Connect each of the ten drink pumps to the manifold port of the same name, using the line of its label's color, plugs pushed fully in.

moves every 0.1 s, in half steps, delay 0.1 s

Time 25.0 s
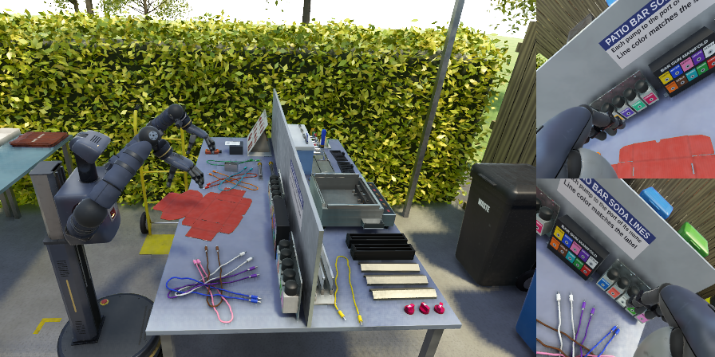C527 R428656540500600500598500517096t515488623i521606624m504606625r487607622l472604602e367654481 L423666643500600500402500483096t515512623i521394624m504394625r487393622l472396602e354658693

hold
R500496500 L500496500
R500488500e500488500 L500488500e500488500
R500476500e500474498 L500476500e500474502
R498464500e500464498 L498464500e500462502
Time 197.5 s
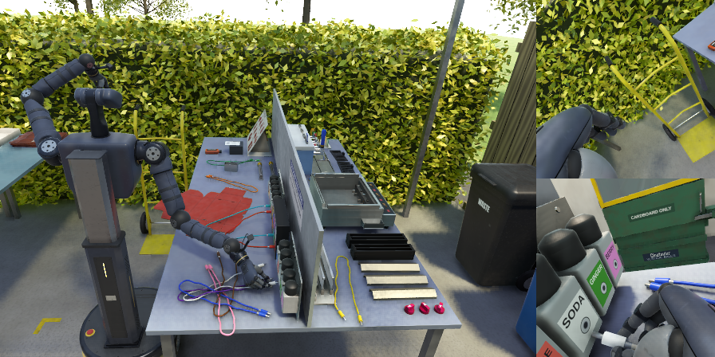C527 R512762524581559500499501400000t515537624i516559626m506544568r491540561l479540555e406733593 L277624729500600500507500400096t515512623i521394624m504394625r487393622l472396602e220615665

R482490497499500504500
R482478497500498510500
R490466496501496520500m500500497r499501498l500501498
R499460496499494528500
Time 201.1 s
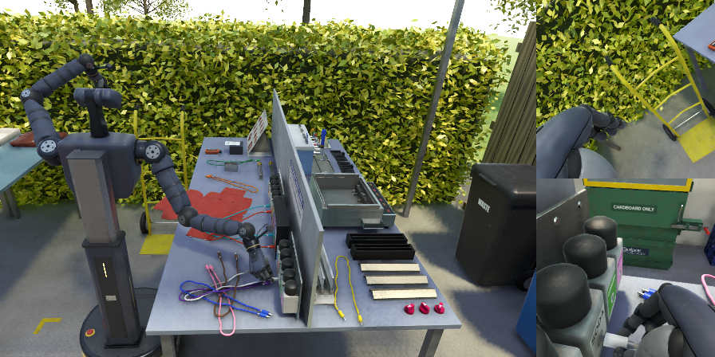C527 R515755524556582495490500400000t512538624i516559626m506545563r490543556l478541551e417724586 L276624729500600500507500400096t515512623i521394624m504394625r487393622l472396602e220615665

R531500518500514498500t511531485
R533500518498506498500t508531485
R535502518
R533502518 L510500502
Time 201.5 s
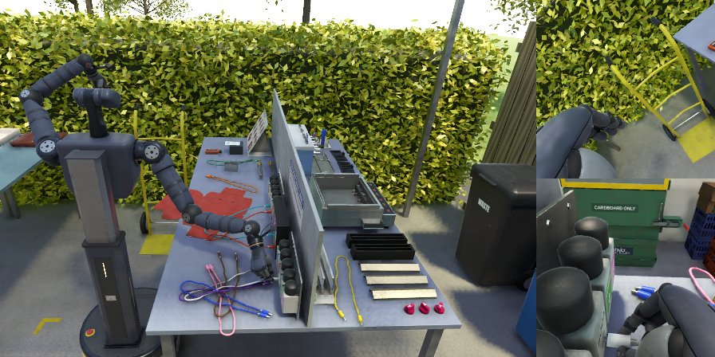C527 R516755524555583489480500402000t510540622i515561626m506546563r490543556l478541551e422723589 L276624728501600500507500400096t515512623i521394624m504394625r487393622l472396602e220615665

R530502515500496498500
hold
R528502513 L510498502
R528500513
R528496513
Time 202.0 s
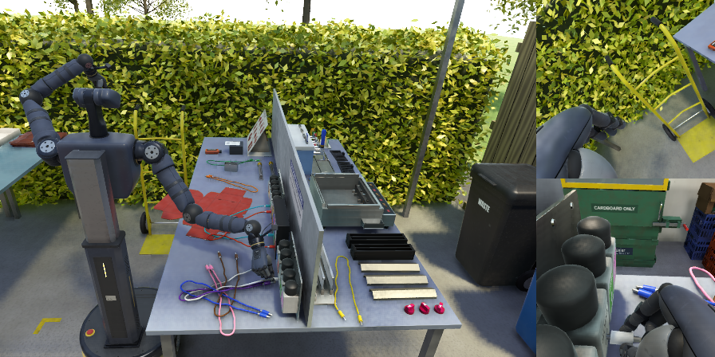C527 R516755525555583488479500402000t508544621i515565627m506546563r490543556l478541551e423723590 L275624728500600500507500400096t515512623i521394624m504394625r487393622l472396602e220615665

R528494513
R529494511 L511500504
hold
hold
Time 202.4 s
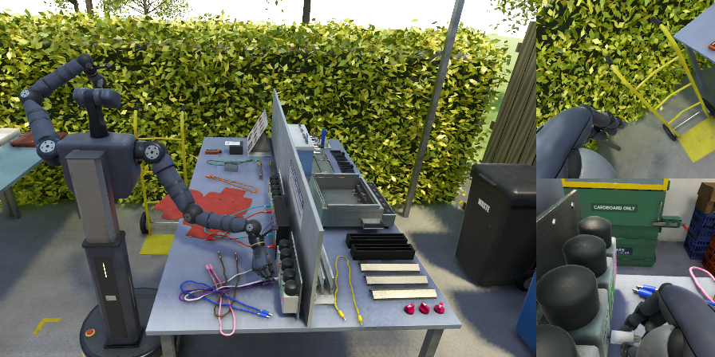C527 R517754525555583488479500402000t507545621i515565627m506546563r490543556l478541551e423722590 L276624728500600500507500400096t515512623i521394624m504394625r487393622l472396602e220615665

hold
R527494509
R528494505
hold
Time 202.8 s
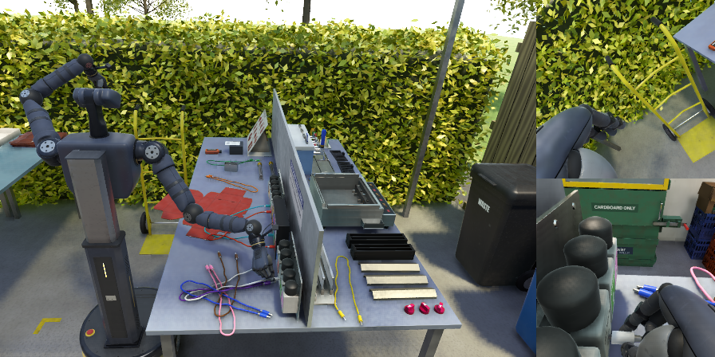C527 R517754525555583488479500402000t507545621i515565627m506546563r490543556l478541551e423722590 L276624728500600500507500400096t515512623i521394624m504394625r487393622l472396602e220615665

hold
hold
hold
R506498499500488498500t512522489
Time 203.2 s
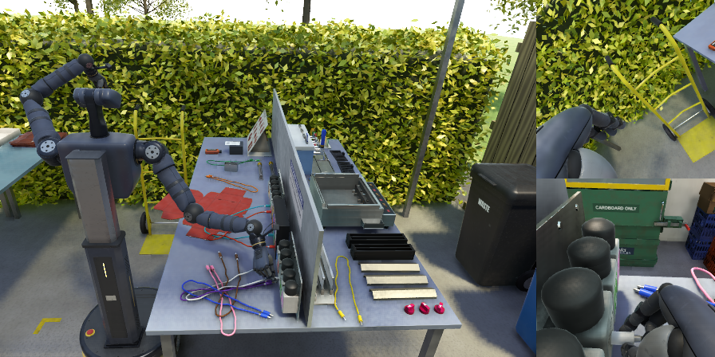C527 R518754525555583489480500402000t506545621i515565627m506546563r490543556l478541551e423722589 L276624729500600500507500400096t515512623i521394624m504394625r487393622l472396602e220615665

R493500493500480498500i508461481
R493500493498484498500
R498498498t509524488i507465483
R504498501 L500500500
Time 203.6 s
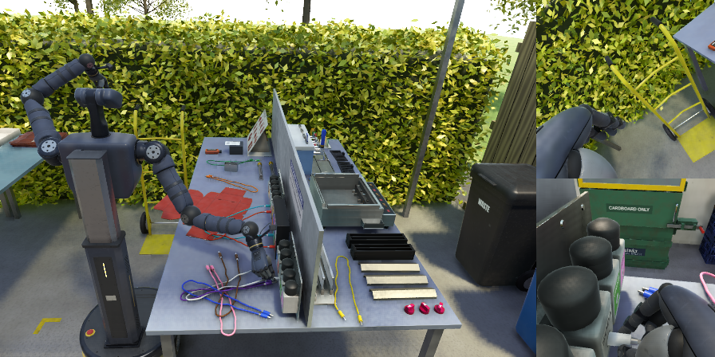C527 R517754524557582494489500401000t509541622i515562626m506545563r490543556l478541551e420723588 L277624729500600500507500400096t515512623i521394624m504394625r487393622l472396602e220615665

R510500504i506467484
R511500504t508525488
Ri506467485
L502498498
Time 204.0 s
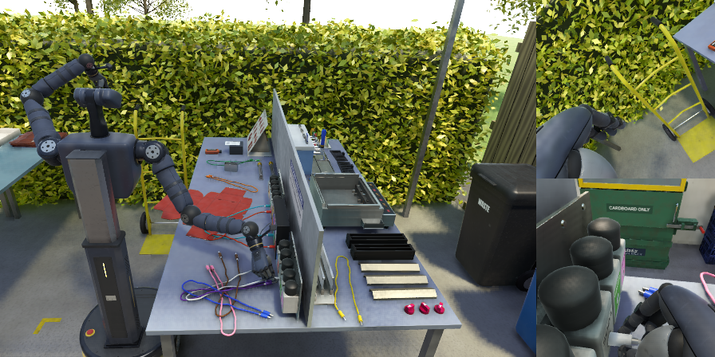C527 R517754524557582494489500401000t509541622i516562626m506545563r490543556l478541551e420723587 L276624729500600500507500400096t515512623i521394624m504394625r487393622l472396602e220615665

hold
R510500502500496500500t506519492i504474490
R506500499500490500500t502506498i501491498
R503498494500484498500t500499500i500501500
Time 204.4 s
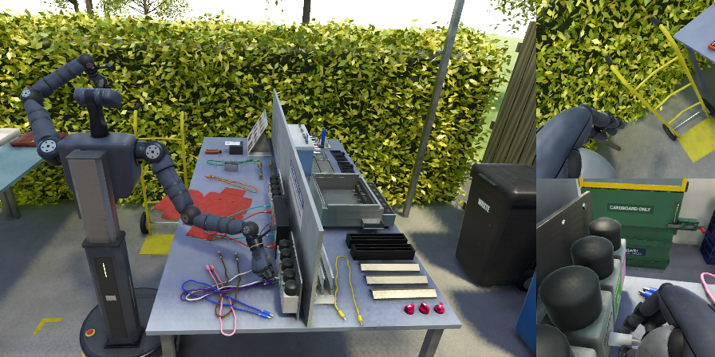C527 R517754524556582494489500401000t508541622i516562627m506545563r490543556l478541551e420723587 L276624729500600500507500400096t515512623i521394624m504394625r487393622l472396602e220615665

R501498492498482498500t500498500i499502500
R500498490498484500500t501498500i500503500
R497498491500490500500t501497500i500504500
R497500495t505494501i500502499m500498504r500498503l500500503
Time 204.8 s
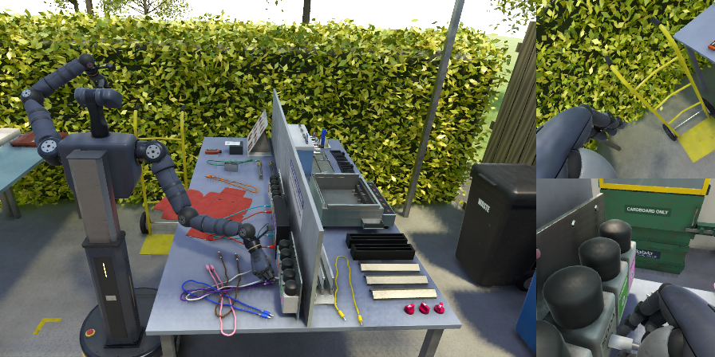C527 R517754524557582501502500400004t507536623i516565627m506545563r490543556l478541551e417723584 L277624729500600500507500400096t515512623i521394624m504394625r487393622l472396602e220615665

Rt508493501m500499504r500497504l500499503 L500500500
Rt509493501i499499499m500500505r500499505l501498506
R496498499t504497501m500500503r500499503l500499504
R484484499i500498500m500498505l500500503
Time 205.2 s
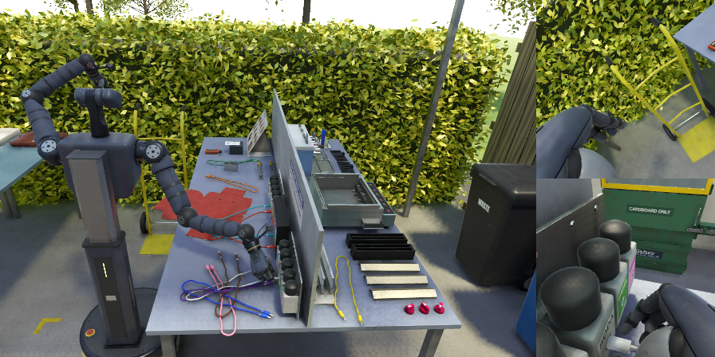C527 R517754523557582501503500400012t515528624i515566626m506544567r490541561l479540555e417723584 L277624729500600500507500400096t515512623i521394624m504394625r487393622l472396602e220615665

R473474503500498500500m500498505r500500502l500500502
R466482518500490500500r500500502
R463496538500482498500
R466512555500474498500m500501502r500500502l500500501
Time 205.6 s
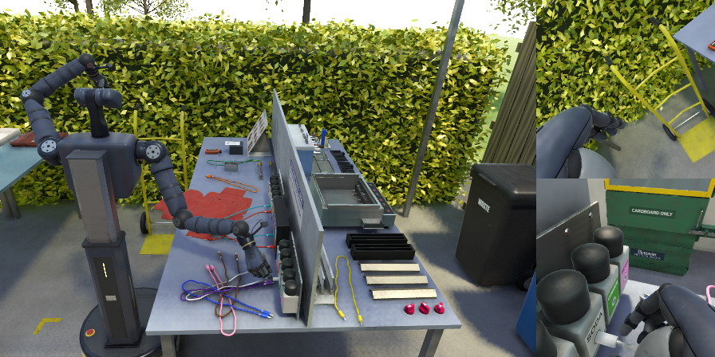C527 R511750526557582504508500400010t515528624i515565626m506542572r490541563l478540558e411726584 L277624729500600500507500400096t515512623i521394624m504394625r487393622l472396602e220615665

R471524564501468496500r500500502
R472528566501468496500
R472528566503468496500r500500502l501499501
R473528564503468496500
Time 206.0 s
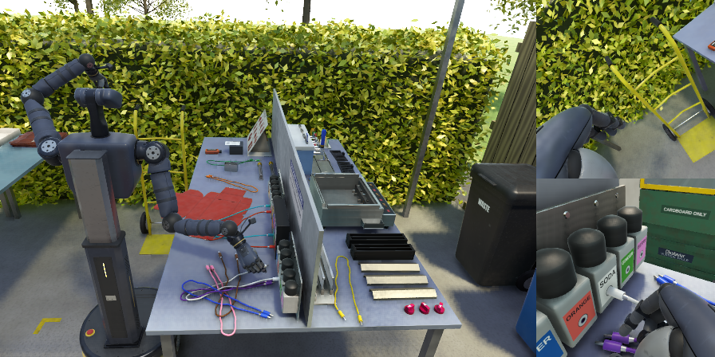C527 R504755541557580517530499405010t515528624i515565626m506543574r490540565l478540559e398734587 L277624729500600500507500400096t515512623i521394624m504394625r487393622l472396602e220615665

R475528563502468498500
R479522553502474498500
R483516542500480498500
R492510523500488498500
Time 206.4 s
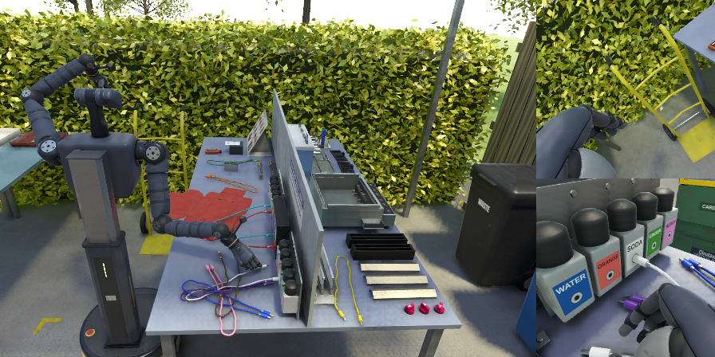C527 R498760554553579530550500413010t515528624i515565626m506543574r490540566l479539560e386736587 L277624729500600500507500400096t515512623i521394624m504394625r487393622l472396602e220615665

R497504506
hold
hold
R517506497502492500500
R531512495504484503500
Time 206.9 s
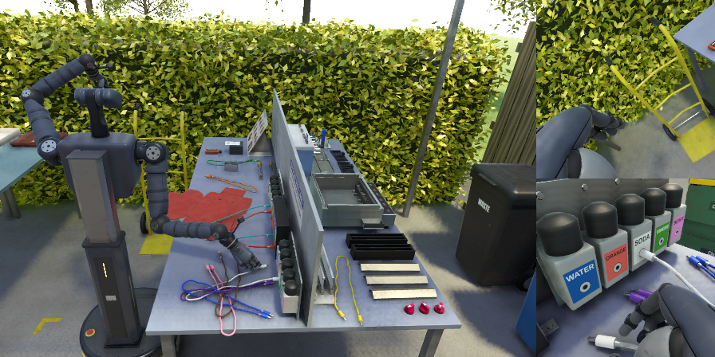C527 R498761556552579532553500415010t515528624i516565626m506543574r490540566l479539560e384736587 L277624729500600500507500400096t515512623i521394624m504394625r487393622l472396602e220615665

R527518495504486503500
R517524495504492503500
R509526497502496500500
R500524500
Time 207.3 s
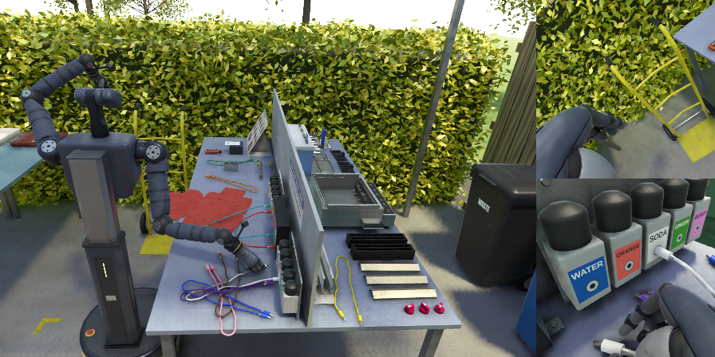C527 R503765555548579539561503420010t515528624i516565626m506543574r490540566l479539560e389733581 L277624729500600500507500400096t515512623i521394624m504394625r487393622l472396602e220615665

R498514502
hold
hold
Ri499500499
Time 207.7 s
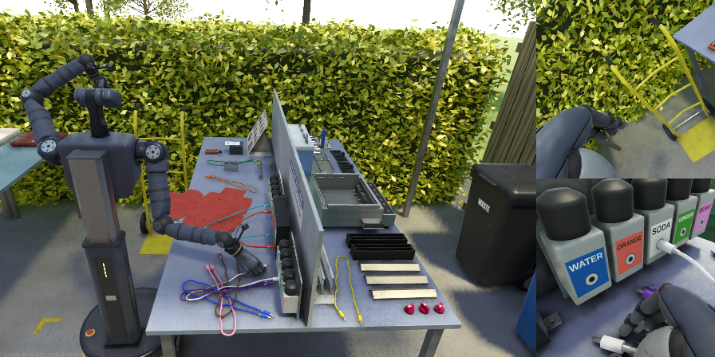C527 R503768555548578539561502421011t515528624i516565626m506543574r490540566l479539560e389733582 L277624729500600500507500400096t515512623i521394624m504394625r487393622l472396602e220615665

Rt500504500i500495500
Rt500505500
R498506500
Rt500504500i501493500
Rt500504500i501493500
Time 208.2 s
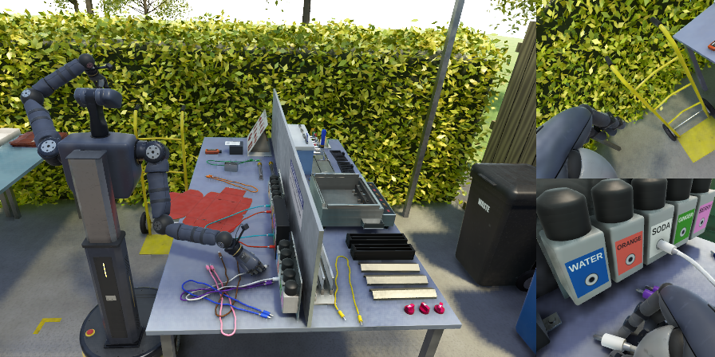C527 R503768555548578539561502421005t515532624i516561626m506543574r490540566l479539560e389733582 L277624729500600500507500400096t515512623i521394624m504394625r487393622l472396602e220615665

R500506502t500501500i500497499
Rt501513496i502485494m500500499r500500498l500500499
Rt502526489i504474487m500500497r500500497l500500497
Rt504535483i507467482l501500497
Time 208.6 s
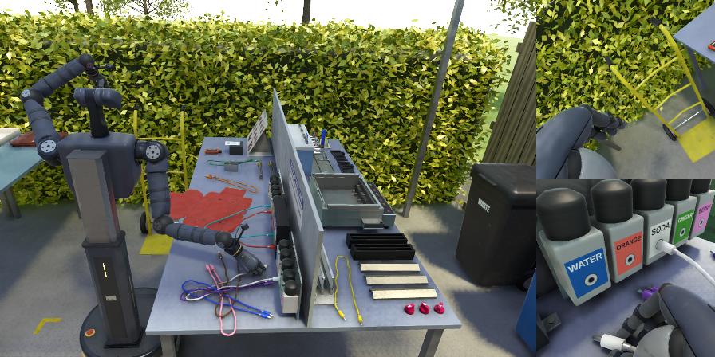C527 R503768555548578539561502421003t516533625i516558626m506543574r490540566l479539560e389733582 L277624729500600500507500400096t515512623i521394624m504394625r487393622l472396602e220615665

Ri506468482m500500497r500500497
Ri506467482m500500497r500500497l501501497
Rm500500497
Rm500500497r499500497
